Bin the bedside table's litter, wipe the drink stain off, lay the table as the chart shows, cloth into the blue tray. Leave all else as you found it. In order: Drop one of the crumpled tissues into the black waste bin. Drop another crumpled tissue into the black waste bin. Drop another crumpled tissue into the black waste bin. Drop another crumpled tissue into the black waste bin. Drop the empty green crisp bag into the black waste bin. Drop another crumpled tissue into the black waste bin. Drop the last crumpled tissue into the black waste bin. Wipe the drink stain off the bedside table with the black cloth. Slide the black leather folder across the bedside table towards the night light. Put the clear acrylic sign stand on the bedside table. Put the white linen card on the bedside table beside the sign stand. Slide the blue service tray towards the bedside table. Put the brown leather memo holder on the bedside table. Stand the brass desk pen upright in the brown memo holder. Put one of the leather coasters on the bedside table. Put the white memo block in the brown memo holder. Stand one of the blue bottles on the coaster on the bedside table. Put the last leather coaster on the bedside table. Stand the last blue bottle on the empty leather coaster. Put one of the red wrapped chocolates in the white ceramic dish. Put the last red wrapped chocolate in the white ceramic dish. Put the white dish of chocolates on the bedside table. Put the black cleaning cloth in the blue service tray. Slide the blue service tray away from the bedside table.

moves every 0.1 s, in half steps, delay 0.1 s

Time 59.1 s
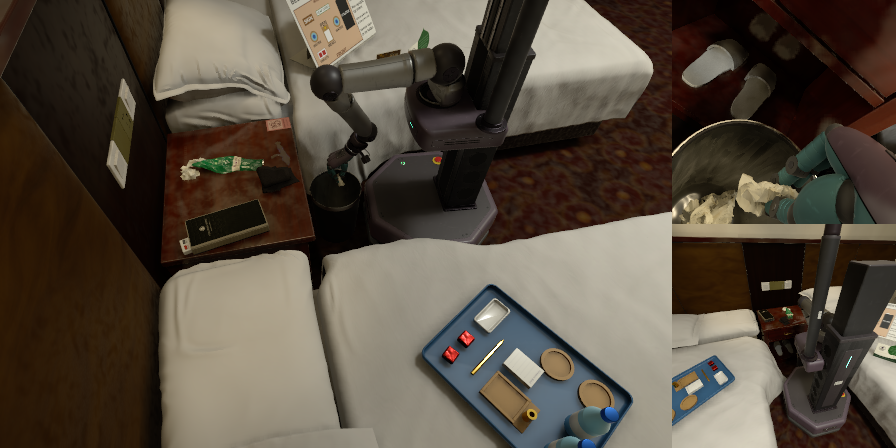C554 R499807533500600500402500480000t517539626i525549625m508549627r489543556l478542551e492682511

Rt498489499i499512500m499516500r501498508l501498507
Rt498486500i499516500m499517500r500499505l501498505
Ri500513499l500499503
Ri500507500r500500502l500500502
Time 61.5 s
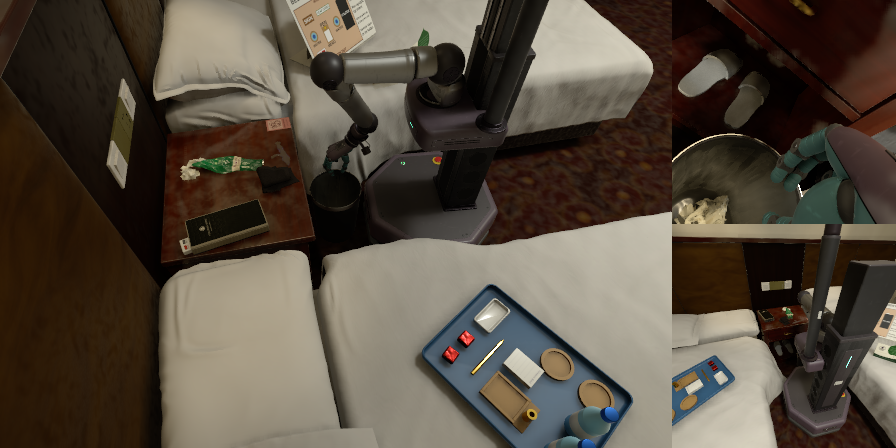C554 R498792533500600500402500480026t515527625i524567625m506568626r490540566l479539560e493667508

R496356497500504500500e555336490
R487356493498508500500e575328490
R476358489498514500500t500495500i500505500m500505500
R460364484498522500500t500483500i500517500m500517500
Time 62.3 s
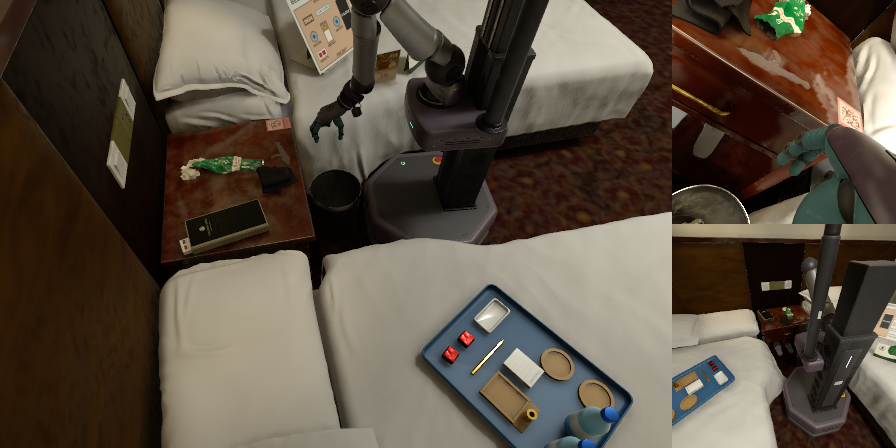C554 R489747529499600499400499496076t515501625i524594626m506591626r490540566l479539560e522613505

R408424462496548501500
R408438460496550501500
R408450460496550501500
R408456458496550501500
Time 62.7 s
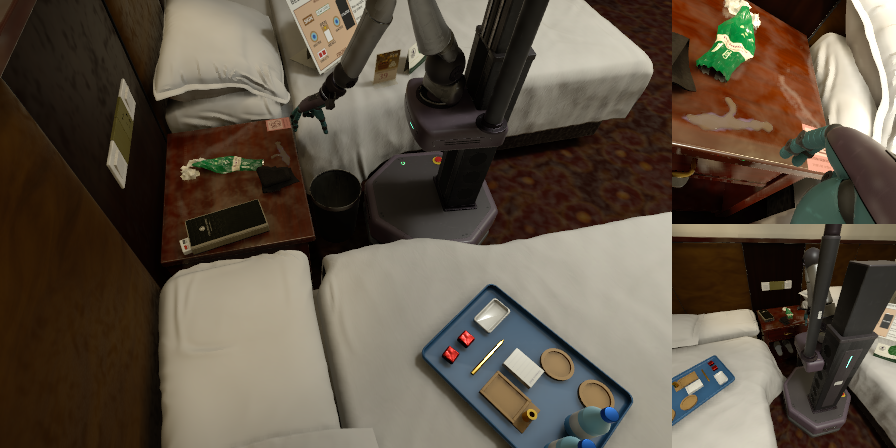C554 R474733523498600496403499523089t514495625i524598626m506599625r490540566l479539560e537603501

R410462460496548501500
R412468461495548503500
R414474461495548503500
R414478461497550504500e486564416
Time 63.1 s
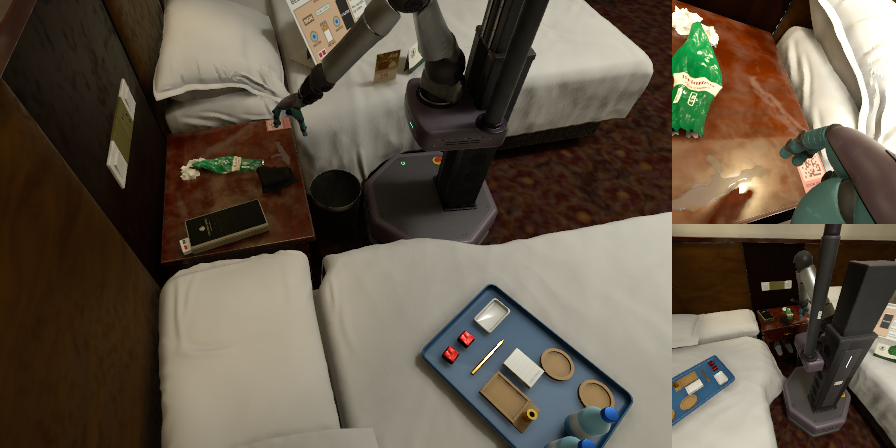C554 R459726516496600494413500550089t515495625i524598626m506599625r490540566l479539560e539608488

R413482463497550504500e478570423
R415488463497550504500e470576431
R417494464497548504500e465582440
R419500464497548504500e459588449
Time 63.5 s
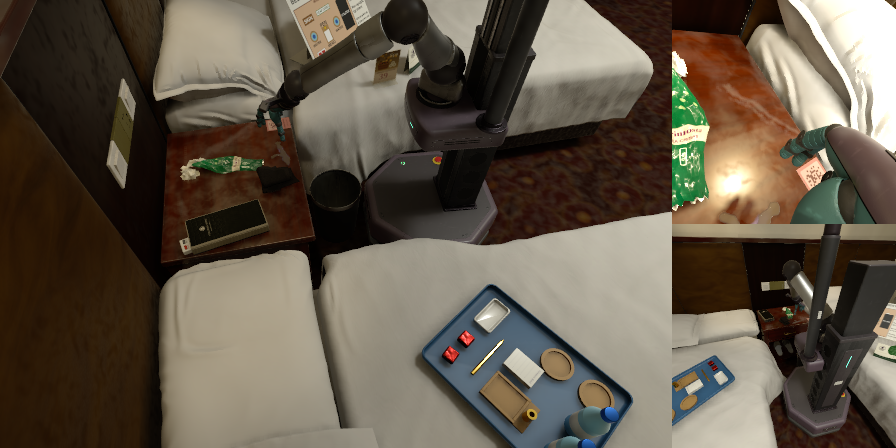C554 R444723510493600494431500573089t515495625i524598626m506599625r490540566l479539560e536619475

R419502464499548504500e453592460
R421506465499550504500
R421508465499550504500
R421510465497550506500
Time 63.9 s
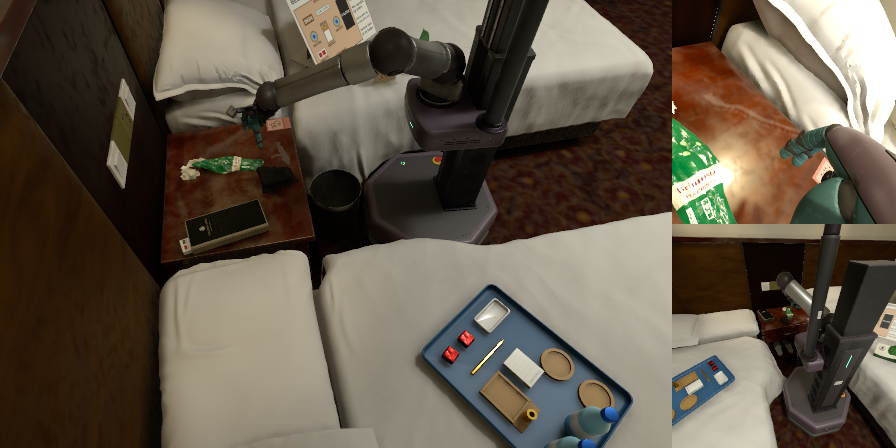C554 R432724504490599495451499587089t515495625i524598626m506599625r490540566l479539560e529633467

R421510467497548506500
R423510465497546504500
R427510468497544504500
R438508472497538504500
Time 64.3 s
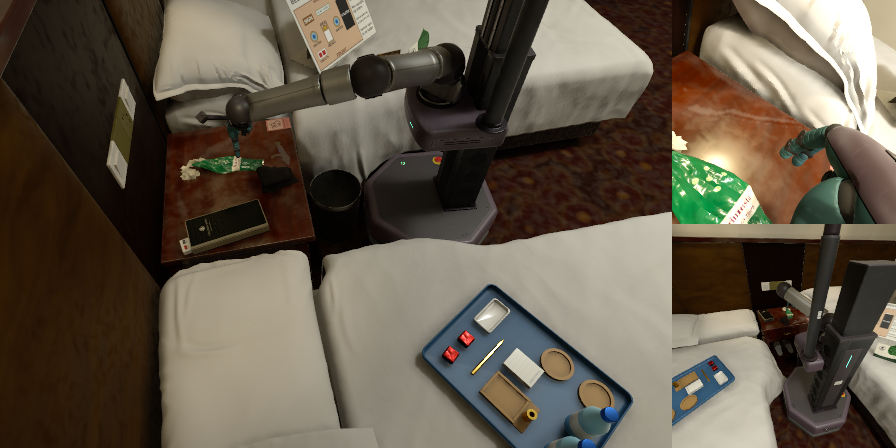C554 R418725498486599498478499597089t515495625i524598626m506599625r490540566l479539560e517649469

R453506479497530504500
R474502487
hold
hold
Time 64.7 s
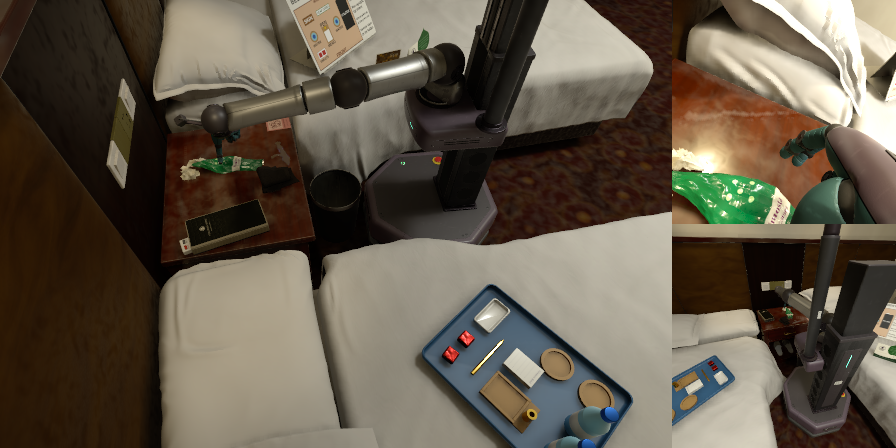C554 R408727494484599500500500600089t515495625i524598626m506599625r490540566l479539560e506663479

R500498500500500500500
hold
hold
hold
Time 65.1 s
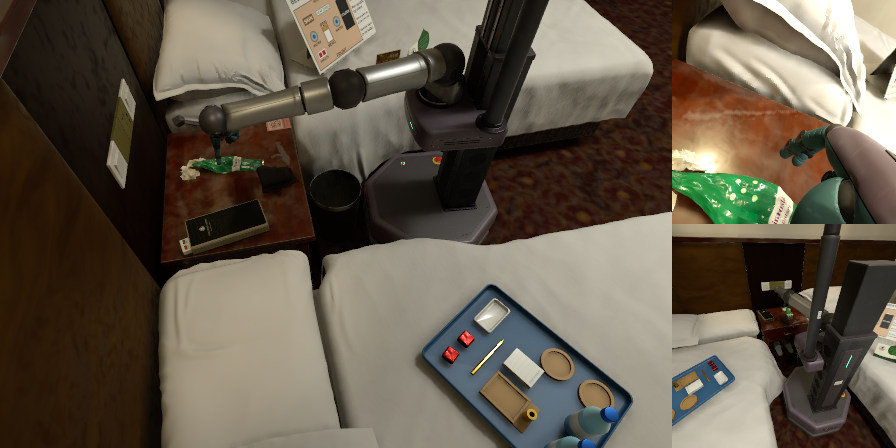C554 R407727493484599500501500600089t515495625i524598626m506599625r490540566l479539560e505664480

hold
hold
hold
R504496503
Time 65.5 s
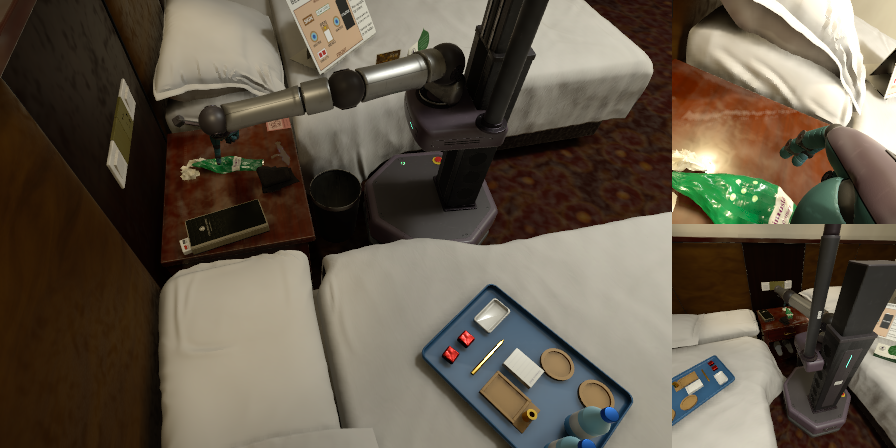C554 R407727493484599500501500600089t515495625i524598626m506599625r490540566l479539560e505664480

hold
hold
hold
hold
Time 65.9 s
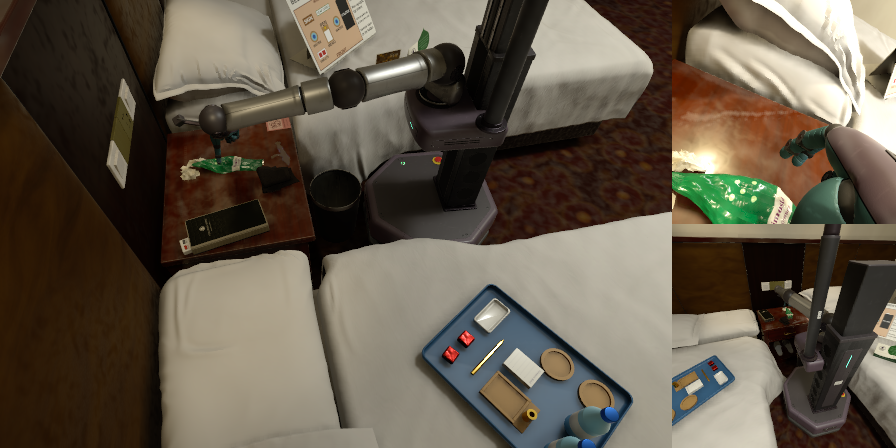C554 R408727493484599500501500600089t515495625i524598626m506599625r490540566l479539560e505663479

R504520503
R504544503t500503499i500496499m500496500
R504570503
R502578502t500503499
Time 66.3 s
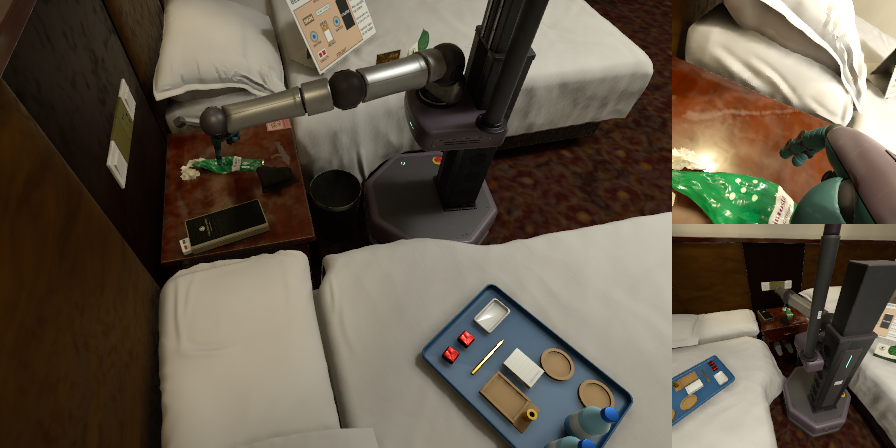C554 R408730493485599500501500600087t515496625i524597626m506598625r490540566l479539560e505665479

R502572502t500503500i500498500m500497500
R502558500t500501500i500500501m500499500
R502536500
Ri500501500
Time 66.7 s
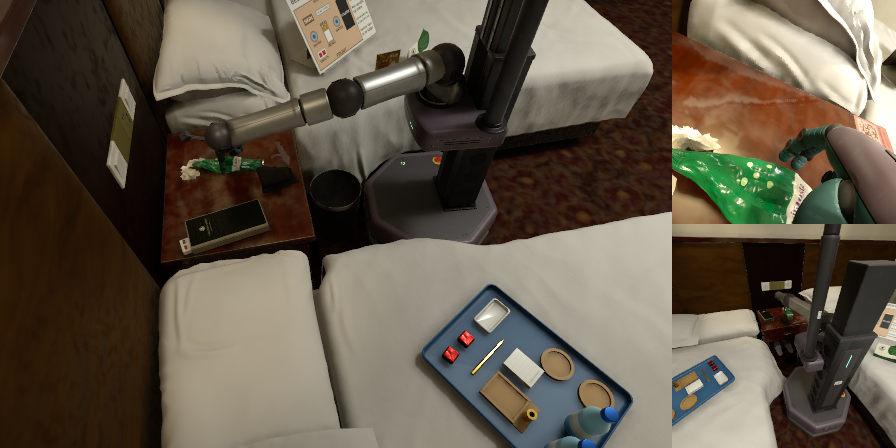C554 R408742493484599500501500600079t515500624i524594625m506594625r490540566l479539560e504672480

R502504502
Rt500506500i500496500m500495500
Ri500495500
Rt500506500i500495500m500495500
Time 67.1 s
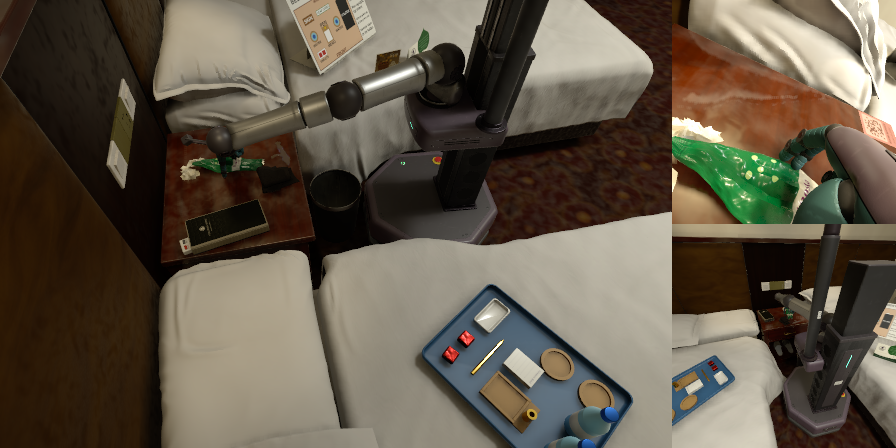C554 R408744493484599500501500600078t515500624i524594625m506593625r490540566l479539560e504673480

Rt500506500i500495500m500495500
Rt500505500i500495500m500495500
Rt500505500i500495500m500495500
Rt500505500i500495500m500495500
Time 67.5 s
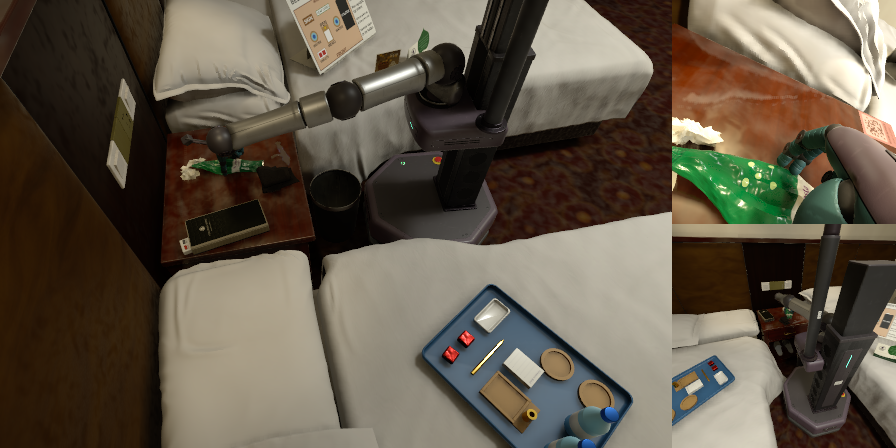C554 R408744493484599500501500600063t515508624i524587625m506586625r490540566l479539560e503673480

Rt500505500i500495500m500495500
Rt500504500i500495500m500495500
Rt500504500i500495500m500495500
Rt500504500i500495500m500495500
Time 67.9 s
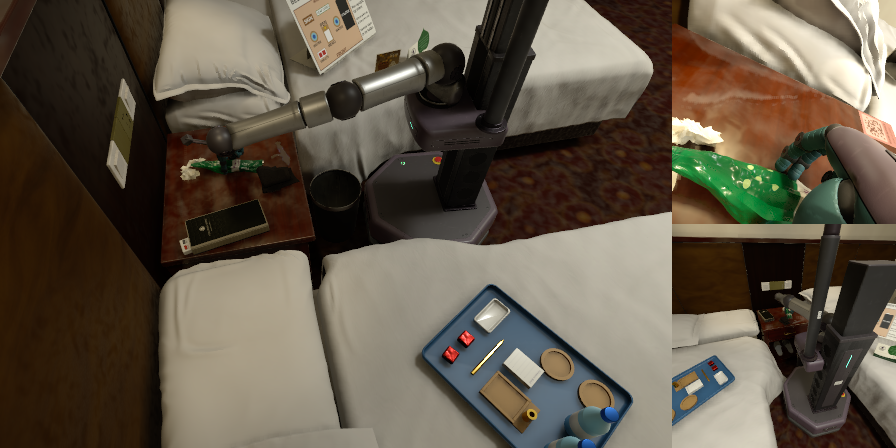C554 R408744493484599500501500600052t515514624i524580625m506580625r490540566l479539560e503673480

Rt500504500i500495500m500495500
Rt500504500i500495500m500495500
Rt500504500i500495500m500495500
Rt500504500i500495500m500495500
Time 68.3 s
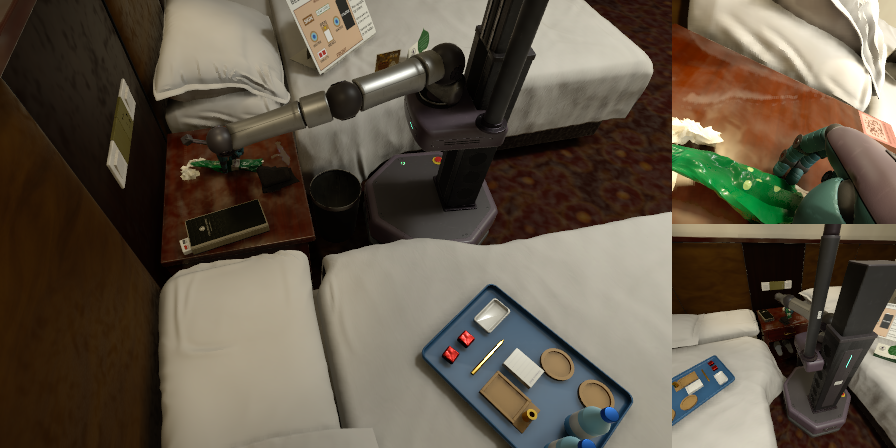C554 R408744493484599500501500600041t515518624i524574625m506574625r490540566l479539560e503673480

Rt500504500i500495500m500495500
Rt500504500i500495500m500495500
Rt500504500i500495500m500495500
Rt500504500i500495500m500495500
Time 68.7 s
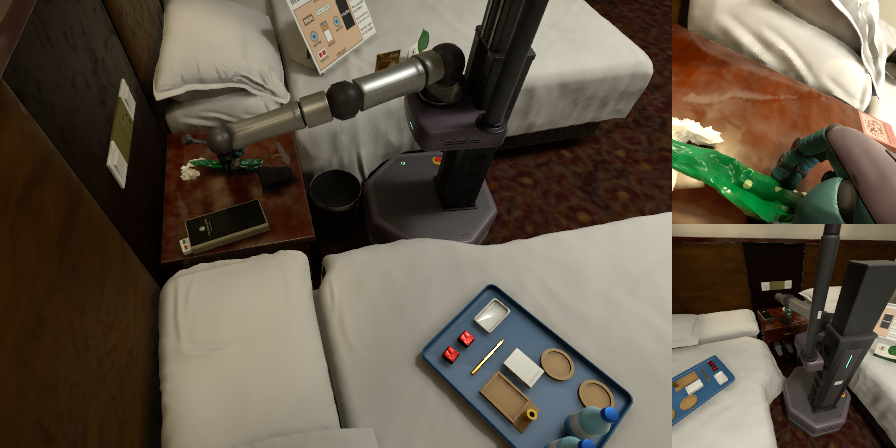C554 R408744493484599500501500600031t515522624i524568625m506568625r490540566l479539560e503673480

Rt500504500i500494500m500495500
Rt500504500i500494500m500495500
Rt500505500i500494500m500495500
Rt500505500i500494500m500495500
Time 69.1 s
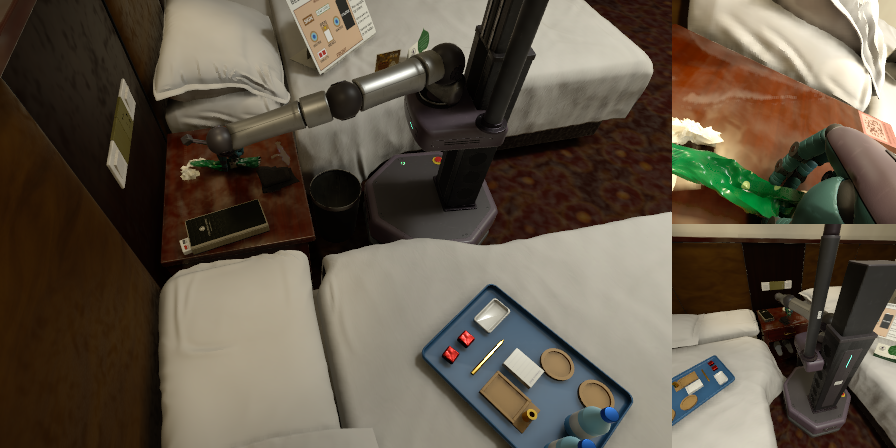C554 R408744493484599500501500600021t515526624i524561626m506562625r490540566l479539560e503673480

Rt500505500i500494500m500495500
Rt500505500i500494500m500495500
Rt500505500i500493500m500494500
Rt500506500i500493499m500494500
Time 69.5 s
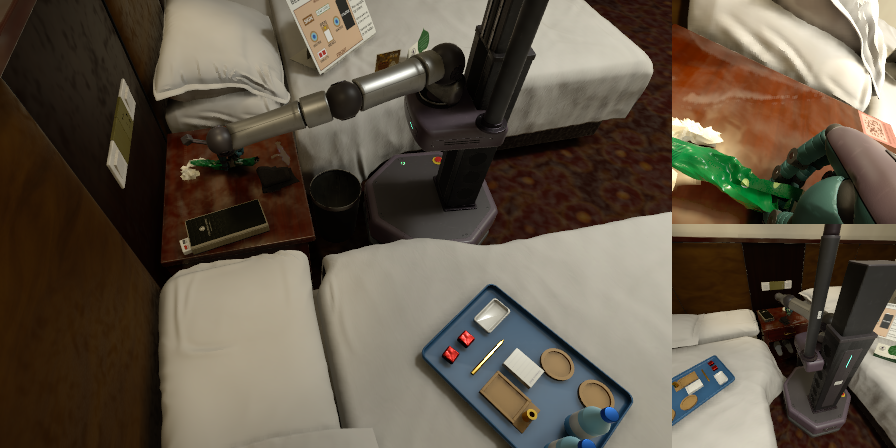C554 R408744493484599500501500600010t515531625i524555626m506557626r490540566l479539560e503673480

Rt499507499i499493498m500494499
Rt499508499m500494499
Rt500509497m500496498
Rt502522492i496490496m499492495r500500497l500500498
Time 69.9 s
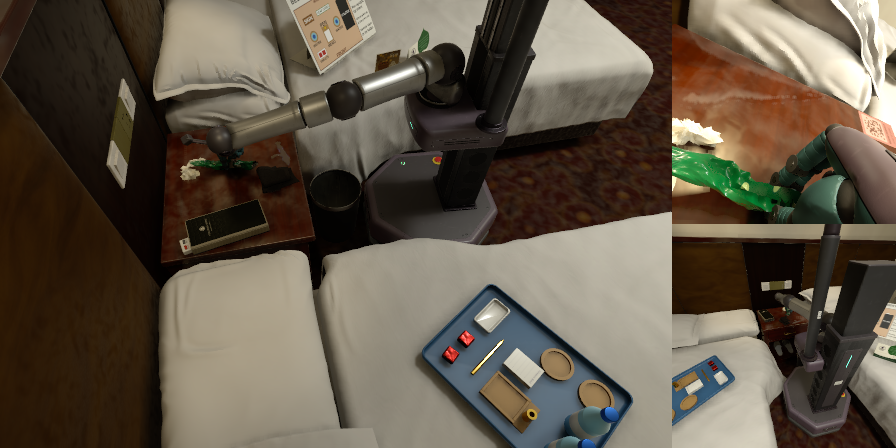C554 R408744493484599500501500600001t515534625i524549625m506551626r490540566l479539560e503673480

Rt504533485i494485493m498487492
Rt504535483i494483492m498485491r500500497l501500497
Rr500500497
Rr500500497l501500498
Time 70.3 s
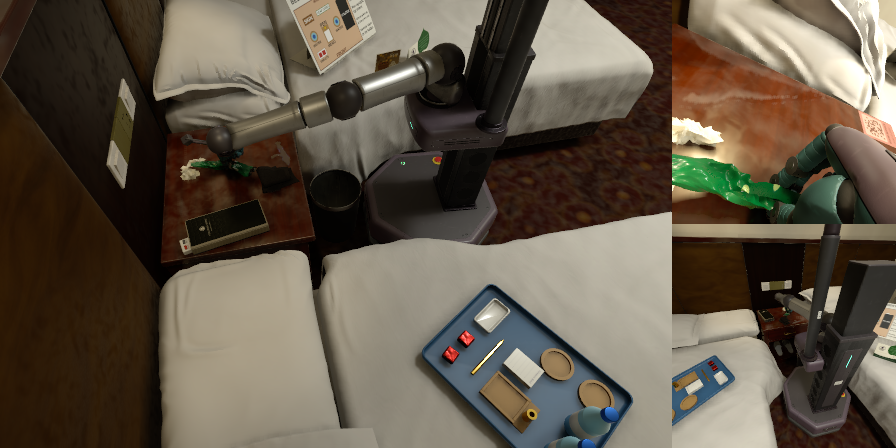C554 R408744493484599500501500600000t515537624i525547625m507549625r490540564l479540558e503673480

Rr500500497l500500498
Rt505534483r500500497l500500498
Rm498484491l500500498
Ri493484492r500501497l500501498
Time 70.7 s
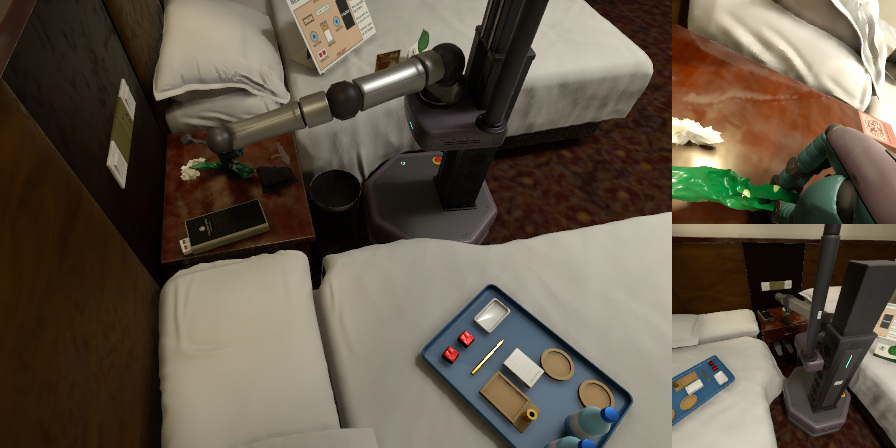C554 R408744493484599500501500600000t515538624i524548625m507549625r490540560l479540555e503673480

R502484502l500501498
R502458502l500501498
R509430504500496502500r500501499
R524414511497490506500l500501499
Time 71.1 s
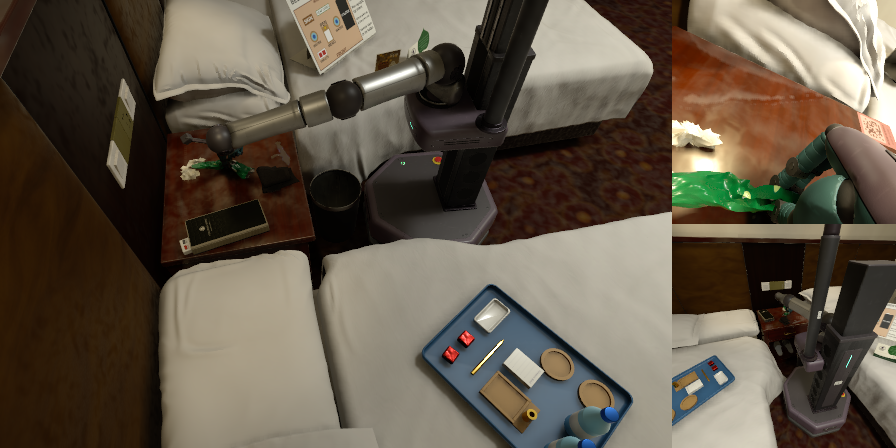C554 R408742493484599500501500600000t515538624i525547625m506549625r490541557l478541552e504672480

R541412518496486511500r500501499
R560432528495480515500r499501499e589386428
R573456534494476519500r499501499
R586476541494470521500
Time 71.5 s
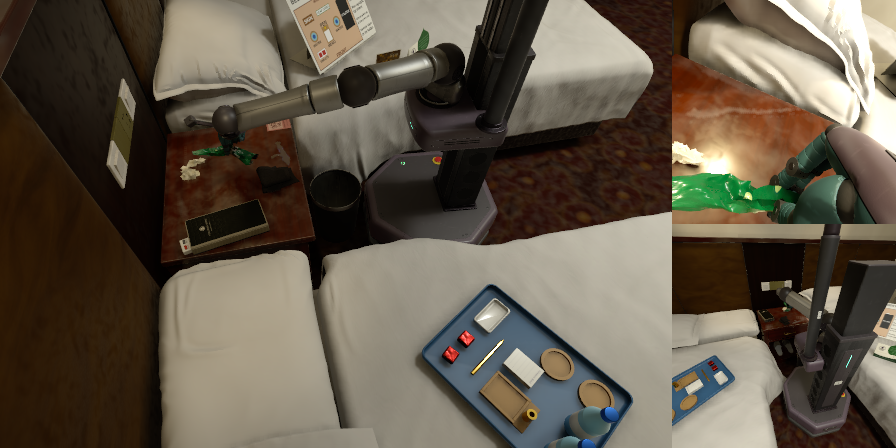C554 R412729495480598497494502600000t515538624i525547625m506549625r490542556l478542551e513655471

R595482547494466523500r500501499
R604488551493464525500
R610492554493462527500
R611500556490462529500
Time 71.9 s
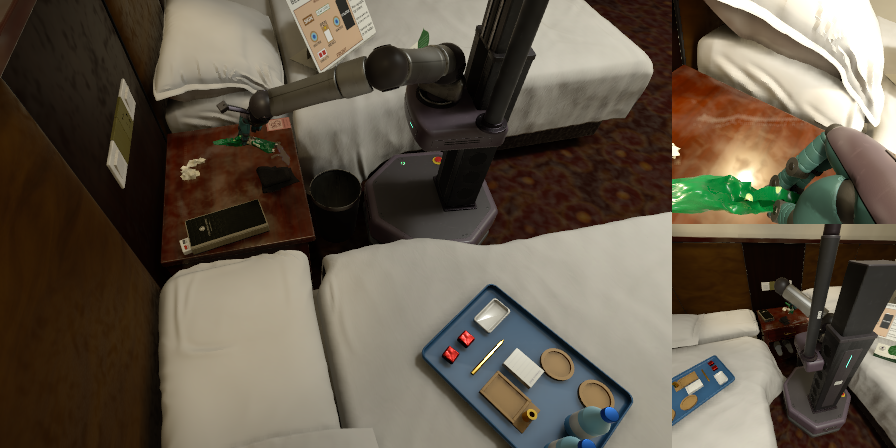C554 R426725502468594488475504597000t514538624i525547625m506549625r490543556l478542551e530637464

R613508556490462529500
R615520557488462528500
R615532557486462528500
R615542557485462528500e444450620
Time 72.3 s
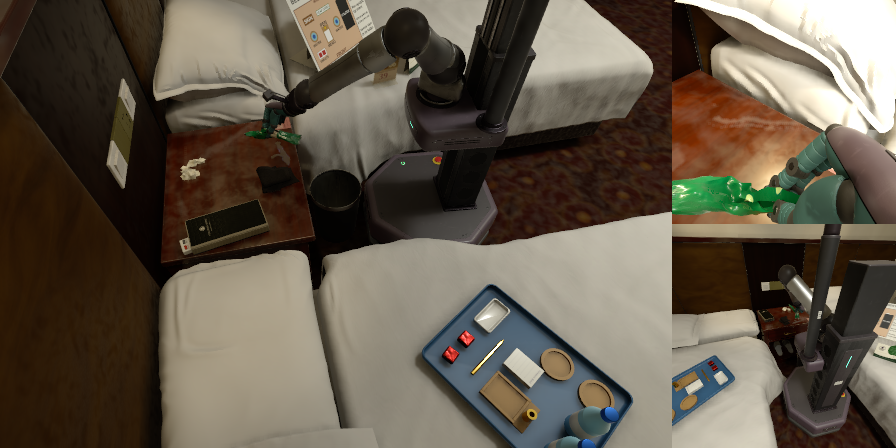C554 R444726510458587475454503588000t514538624i525547625m506549625r490543556l478542551e538620472

R616552555483462527500e417494606
R615564550481462525500e387542588
R613574548477464522500e361592579
R609582547476466520500e346638580
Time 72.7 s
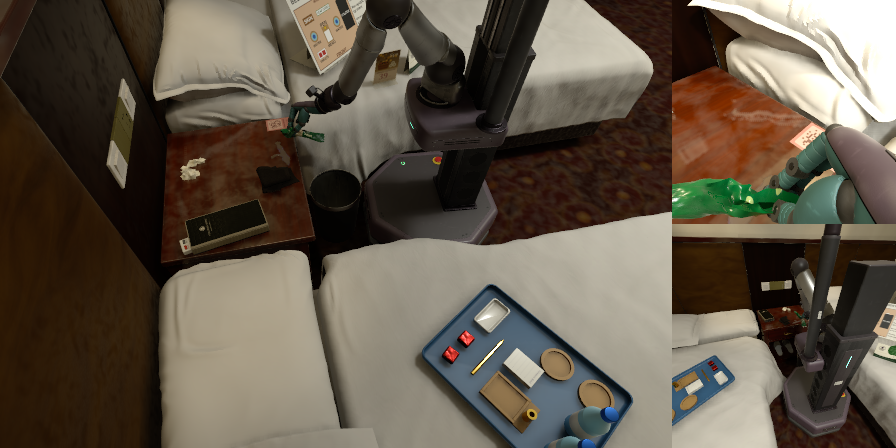C554 R463734519453578458435502576000t514538624i525547625m506549625r490543556l478542551e526616490

R605590549476468520500e345680588
R599596545478470518500e363708600
R591600544480472519500e390722607
R582604540481474517500e423720605
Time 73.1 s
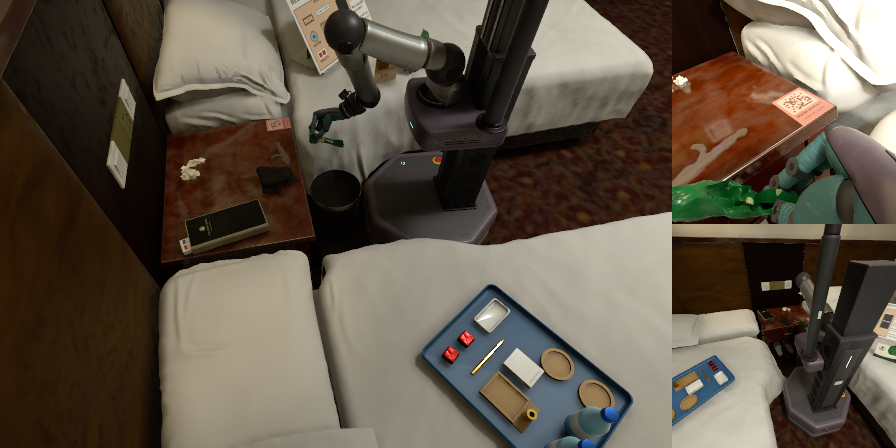C554 R480748526454566441422502563000t514538624i525547625m506549625r490543556l478542551e501641503

R573610534483478515500
R561614530486482511500
R547616521490486508500e502666562
R533616517493490507500
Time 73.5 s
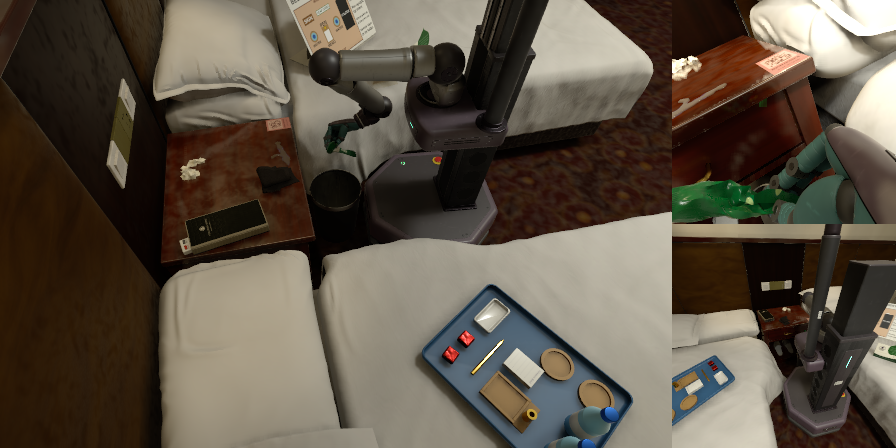C554 R492766532458556429414501552000t514538624i525547625m506549625r490543556l478542551e491676520

R519618508
R509616504
R504616503e525590519
R502608502
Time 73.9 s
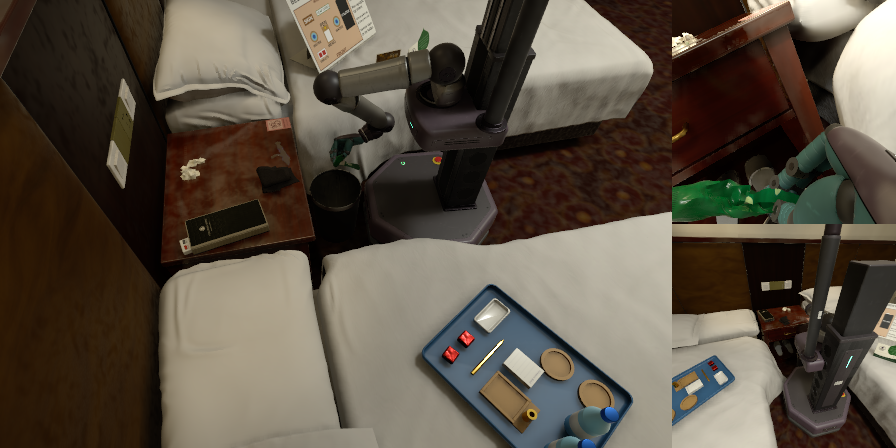C554 R497785534460552425412500548000t514538624i525547625m506549625r490543556l478542551e493698527

R502592500
R500566500t505531486i494488494m499487492r500500501
R500536500t503514494i498500499m500500497r500499502l500500501
R500514500t501493500i500515501m501516500r500498506l501498505
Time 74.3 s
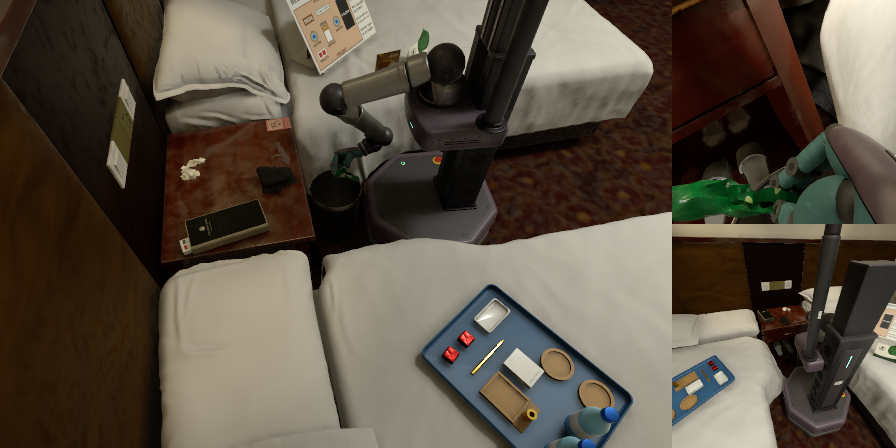C554 R497801534460552425412500547000t514538624i525547625m506549625r490543556l478542551e497710530

Rt501483501i500521501m500517500r500497507l501498507
Rt501478501i499520500m500521500r500499507l501498506
Rt500487501i499514500m500511501l500499504
Rt500496500i499506500m500505500r500500502
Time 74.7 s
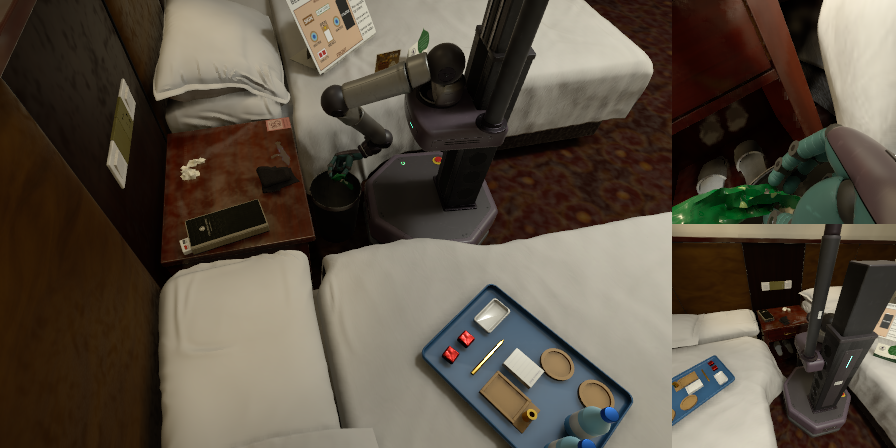C554 R497803534460553425412500548026t515526624i525566626m506567625r490540563l479539558e498711530

Rr500500501
Rm500499500r500500501
hold
hold
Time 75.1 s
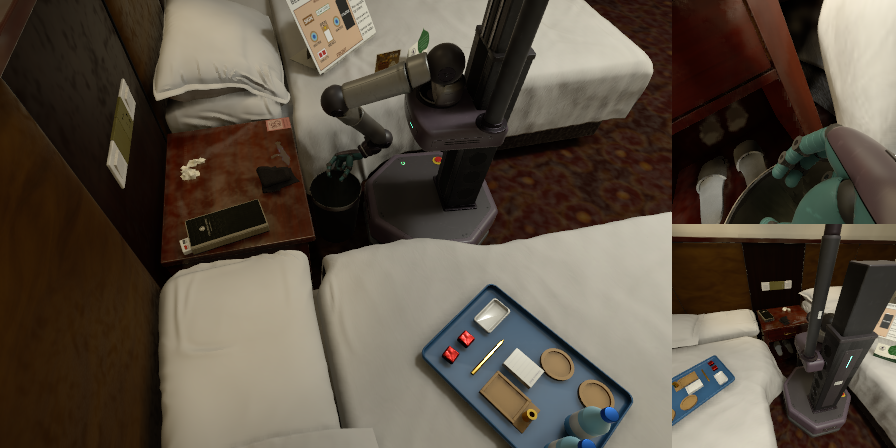C554 R497803534460553425412500548036t515521624i524572626m506572625r490540566l478539560e498711530

hold
hold
hold
R500500500
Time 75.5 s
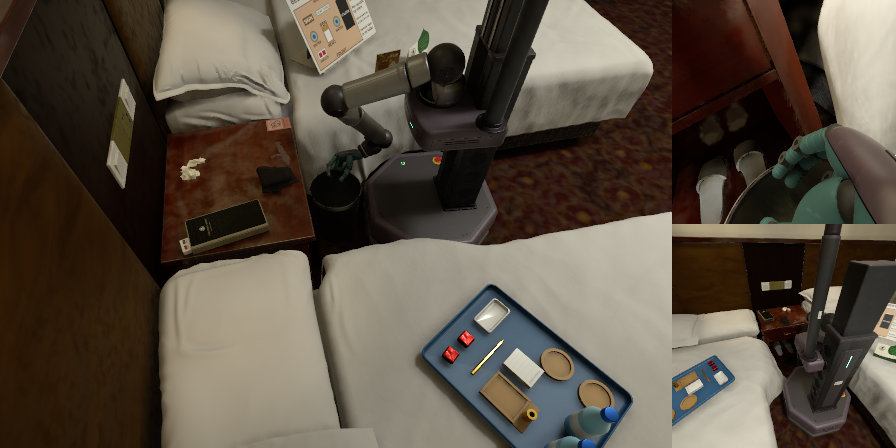C554 R497803534460553425412500548036t515521624i524572626m506572625r490540566l478539560e498711530

hold
hold
R500472500
R500440500
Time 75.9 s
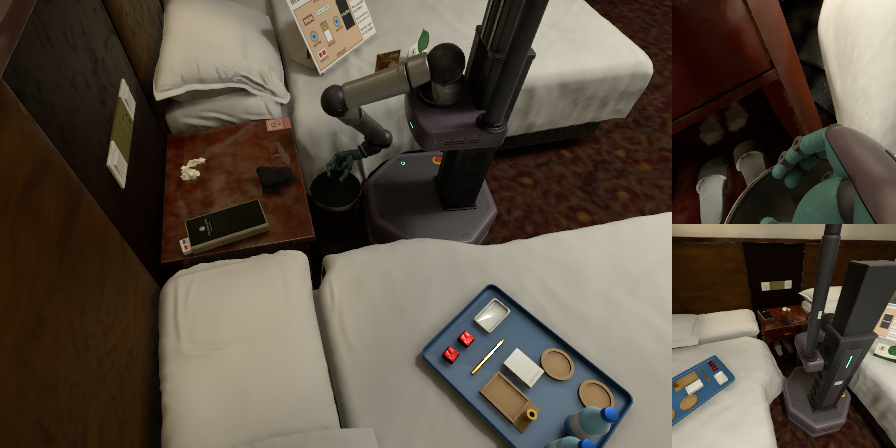C554 R497803534460553425412500548036t515521624i524572626m506572625r490540566l478539560e498711530

R500402500e475432481
R500378500e472414474
R500364500e472398476
R500356500e474374507
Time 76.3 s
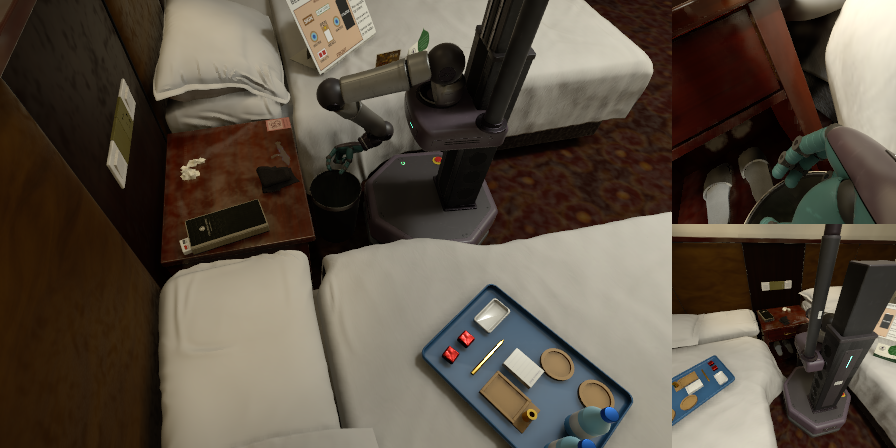C554 R497791534460553426412500548036t515521624i524572626m506572625r490540566l478539560e494702527

R496356497500498500500e481348535
R489354496502496500500
R475358491504494499500e511298549
R462362487509492498500t500494500i500506500m500506500e528290514
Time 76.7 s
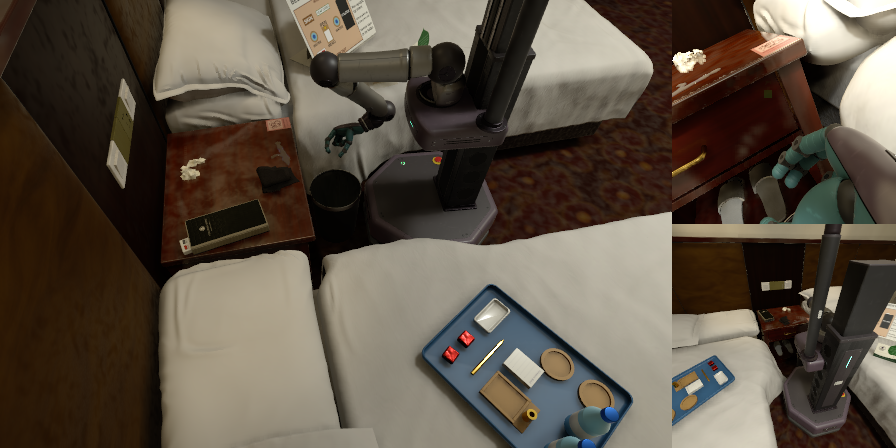C554 R496767533460554426412500548036t515521624i524572626m506572625r490540566l478539560e491678530

R442368483513488496500t500485500i500515500m500516500e546286470
R427376476517484495500
R408392470522482494500
R395404466526482493500
